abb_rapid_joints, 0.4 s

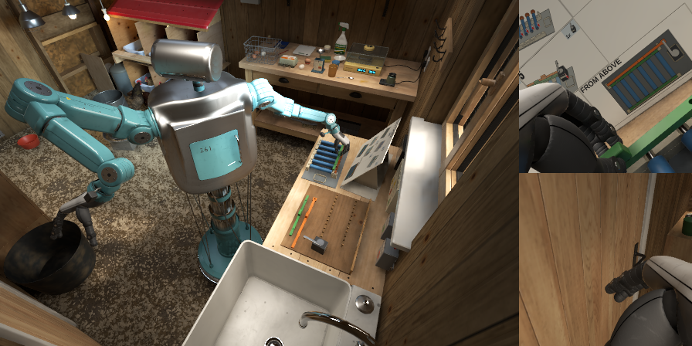R joints -10 135 7 130 -97 94 11, 352 -489 507, 50 -41 -76, -63 -78 0, 96, tips 15 -12 123, 21 106 124, 4 106 125. L joints -35 36 55 55 85 -41 -49, 76 732 79, 4 -1 -100, -79 -61 -2, 7, tips 15 -35 124, 24 -57 126, 6 -57 125. Torso joints 476. Base. Camera 919 -201 1139, -62 30 -72, 46 89 -2
T_ROB_R: MoveAbsJ [-10.1,134.8,7.1,129.6,-97.2,94.2,11.3], vmax, fine, tool0;
T_ROB_R: g_MoveTo 96.0;
T_ROB_R: Set_thumb [15.0,-12.0,123.1];
T_ROB_R: Set_index [21.2,105.6,124.3];
T_ROB_R: Set_middle [4.0,106.3,125.3];
T_ROB_L: MoveAbsJ [-35.0,35.8,54.7,55.4,84.8,-41.2,-48.6], vmax, fine, tool0;
T_ROB_L: g_MoveTo 6.7;
T_ROB_L: Set_thumb [15.2,-35.3,123.9];
T_ROB_L: Set_index [23.6,-56.8,125.6];
T_ROB_L: Set_middle [5.6,-57.1,124.8];
Set_torso [476.0];
Set_base [0.0,0.0,0.0];

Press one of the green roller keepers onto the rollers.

T_ROB_L: MoveAbsJ [-33.7,36.0,54.4,53.5,85.4,-41.3,-50.6], vmax, fine, tool0;
T_ROB_L: g_MoveTo 0.0;
T_ROB_L: Set_thumb [17.2,-53.2,116.8];
T_ROB_L: Set_index [22.3,-46.9,121.1];
T_ROB_L: Set_middle [5.5,-49.0,121.0];
